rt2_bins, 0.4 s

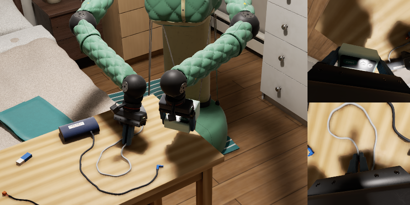R 1064 14 826, 37 -10 -92, -28 -96 0, 8. L 1021 200 898, -24 0 -97, -16 -99 4, 96. Camera 2390 515 1931, -80 -23 -55, -25 97 -5

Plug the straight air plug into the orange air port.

0 127 128 129 128 128 128 255 127 128 130 128 128 128 55
